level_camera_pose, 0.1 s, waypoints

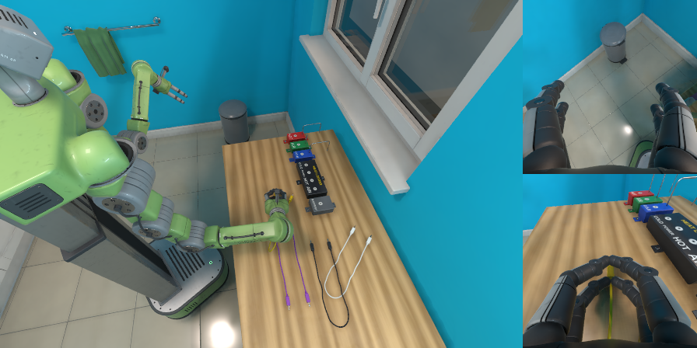R 32 880 544, -1 50 87, 100 0 2, 0, tips 18 -5 146, 18 5 147, -18 9 147, -18 -7 147. L -501 746 1110, 12 82 57, 87 19 -45, 126, tips 18 74 147, 18 -74 147, -18 -74 147, -18 74 147. Base. Camera 924, -3 80 60, 100 3 0
R508720386499550587600500502000t500500500i500500500m500500500r500500500 L375687527512582557587519455126t500500500i500500500m500500500r500500500 B500500500

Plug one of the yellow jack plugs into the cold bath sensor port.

R516705398518558579589457511000t500517491i500473484m500473485r500526485
